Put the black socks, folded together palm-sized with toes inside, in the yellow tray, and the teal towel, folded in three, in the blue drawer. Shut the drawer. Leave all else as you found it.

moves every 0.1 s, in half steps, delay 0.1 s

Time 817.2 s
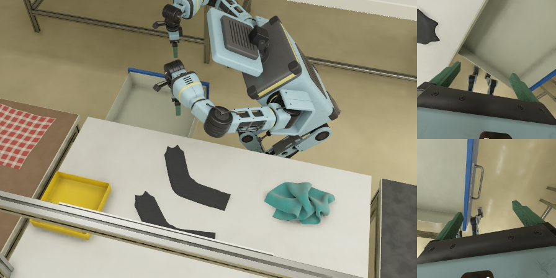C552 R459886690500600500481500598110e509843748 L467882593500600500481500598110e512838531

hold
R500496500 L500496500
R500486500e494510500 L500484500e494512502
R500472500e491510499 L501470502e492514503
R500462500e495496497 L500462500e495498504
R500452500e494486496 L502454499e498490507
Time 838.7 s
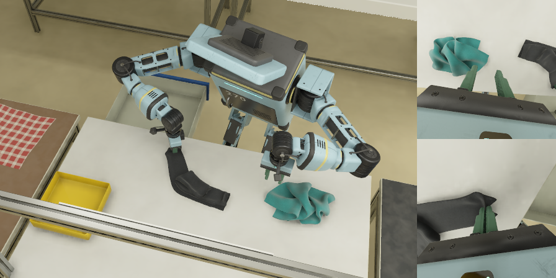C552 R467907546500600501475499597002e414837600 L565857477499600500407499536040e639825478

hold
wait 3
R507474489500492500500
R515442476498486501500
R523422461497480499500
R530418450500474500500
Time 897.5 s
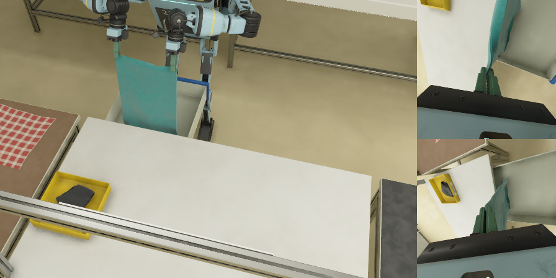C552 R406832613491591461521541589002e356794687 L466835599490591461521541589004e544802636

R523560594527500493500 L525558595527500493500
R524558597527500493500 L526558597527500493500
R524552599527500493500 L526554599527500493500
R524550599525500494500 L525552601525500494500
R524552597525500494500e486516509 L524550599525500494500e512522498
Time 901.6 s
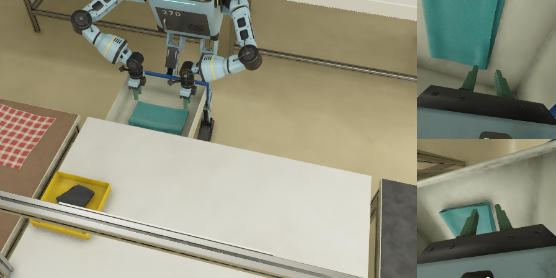C552 R413929651497599486523514596038e351841687 L477929636497599486523514596037e552851639

R505412522e484452508 L505412522e511450490
R505432515500500500503e490464508 L504430513
R503464508 L503464508
hold
L500500500
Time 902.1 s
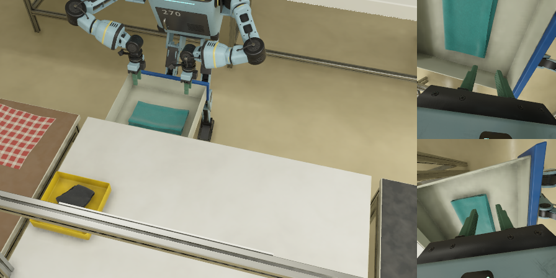C552 R414909656497599486523514596041e347830689 L478909641497599486523514596040e555840637

R500500500
hold
hold
hold
R509498535508500497490 L505476503500500500513
R519494572516500497478 L512450504500500500530
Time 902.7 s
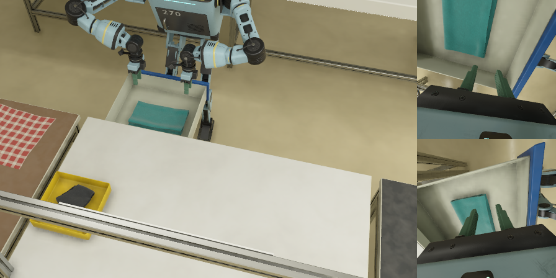C552 R414909656497599486523514596041e347830689 L478909641497599486523514596040e555840637

R523492594518500496500 L517432507
R526494605520500496483e497504503 L520428508500500500522
R527498607522500495500e500508500 L517438507
R526506603520500496494e502520499 L512454504
R521536584508500497500e508540497 L505474503
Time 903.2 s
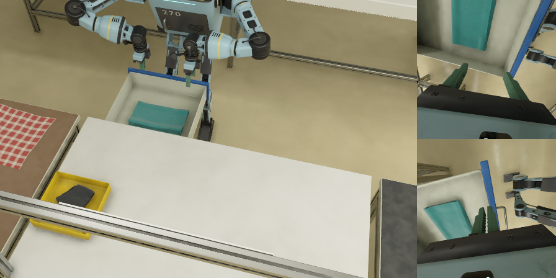C552 R420908681500600503523497597006e346832690 L482893642496599486523514596080e560832637

R514568556494500502500
R503584516482500504500 L500500500
R494582475475500506500
R484558440473500507500e508524499
R478528415475500506500e503496497
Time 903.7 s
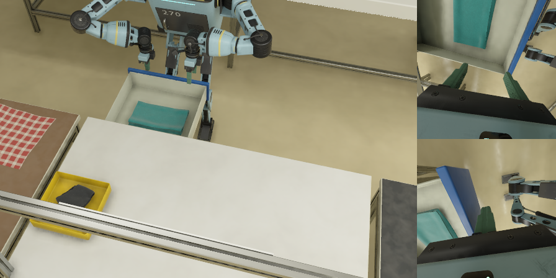C552 R422925691499600495523505597000e349847691 L483889643497599486523514596080e561830637

R477510404478500505500e499486496
R475508399480500504500e498484494
R474504403480500504500e500486494
R475500405480500504500e502488493
R476500407480500504500e504490492
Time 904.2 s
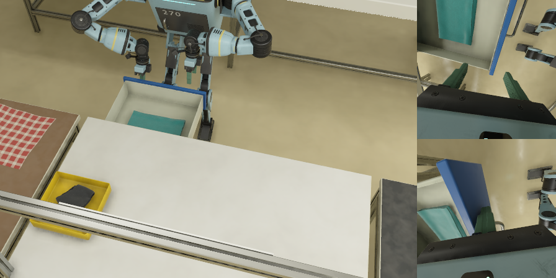C552 R417929667494597475522526594000e350844689 L483889643497599486523514596080e561830637

R476498407480500504500
R476498407481500506500
R476498409481500506500
R476498409480500504500e511496488
R476496409480500504500e514496485
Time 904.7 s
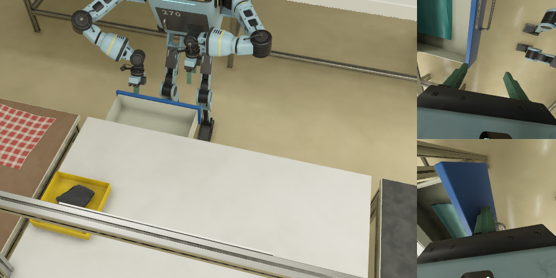C552 R410929640490590457521544587000e352843686 L483889643497599486523514596080e561830637

R479496410481500506500e516500484
R478496408481500506500e516504486
R478498408480500504500e518506486
R479498412480500504500e520508485
R478498415482500504500e522510484
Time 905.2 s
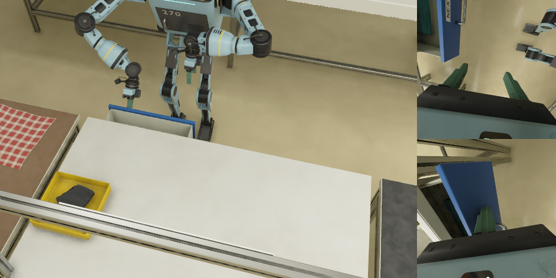C552 R404929615486580442519559578000e357844682 L483889643497599486523514596080e561830637

R478498415482498504500e524512484
R481498422483500506500
R486500437487500504500
R493500465
hold
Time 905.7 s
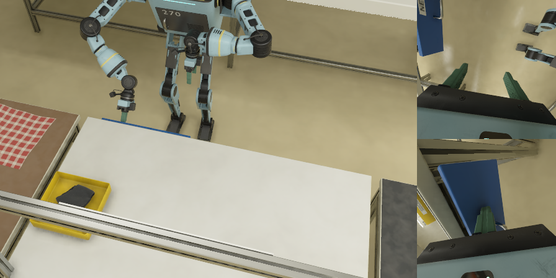C552 R399929596484572432516570570000e362847679 L483889643497599486523514596080e561830637

R500500500498500501500
hold
R499502503
hold
R499500496
